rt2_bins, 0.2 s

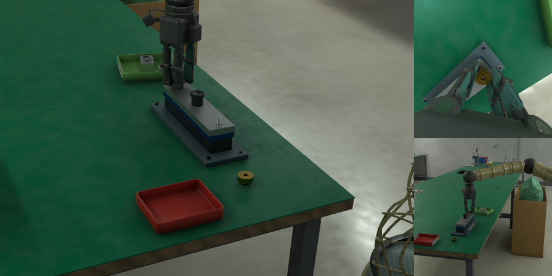R 814 -109 93, 0 0 -100, -70 -72 0, 28. Base. Camera 1085 1313 716, -21 -86 -47, -98 21 4

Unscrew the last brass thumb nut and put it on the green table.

0 128 128 128 128 128 208 255 128 128 128
